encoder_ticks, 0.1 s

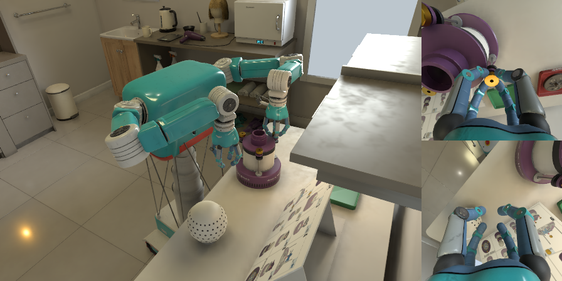R joints 95 57 -62 103 -75 101 -122, 440 -181 203, 0 1 -100, 98 21 0, 32, tips 0 -23 124, 23 0 123, 0 23 123, -22 0 123. L joints 97 41 -65 95 -80 99 -157, 455 92 173, 0 -1 -100, -61 79 -1, 19, tips 0 16 123, 16 0 123, 0 -16 122, -16 0 123. Torso joints 346. Base. Camera 945 -754 783, -59 59 -55, 74 67 -6
3125,2691,1346,3226,1195,3202,654,32,0,-23,124,23,0,123,0,23,123,-22,0,123,3148,2516,1304,3123,1140,3169,257,19,0,16,123,16,0,123,0,-16,122,-16,0,123,346,0,0,2048

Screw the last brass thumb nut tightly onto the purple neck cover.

3126,2691,1346,3225,1195,3202,654,32,0,-23,124,23,0,123,0,23,123,-22,0,123,3148,2519,1302,3124,1141,3168,300,4,0,13,121,11,0,121,0,-11,120,-11,0,121,346,0,0,2048
